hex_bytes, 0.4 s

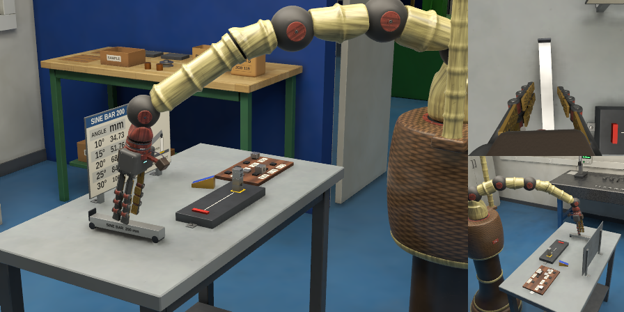R -276 707 1794, -19 98 10, 46 0 89, 50. Camera 777, 0 30 95, 100 0 0

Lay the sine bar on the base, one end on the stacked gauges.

80281092D8037FA7E39E3
